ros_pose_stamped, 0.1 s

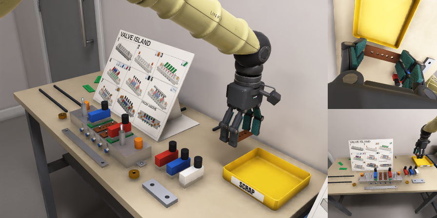R 889 -460 119, -1 1 -100, -99 -15 1, 81. Camera 322 -997 570, 47 76 -45, 85 -52 0
pose: {position: {x: 0.8892, y: -0.4598, z: 0.1186}, orientation: {x: -0.758, y: 0.653, z: 0.005, w: 0.000}}
gripper: {position: 0.0811}

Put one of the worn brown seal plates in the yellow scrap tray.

pose: {position: {x: 0.9145, y: -0.4979, z: 0.1119}, orientation: {x: -0.758, y: 0.653, z: 0.001, w: 0.000}}
gripper: {position: 0.0713}
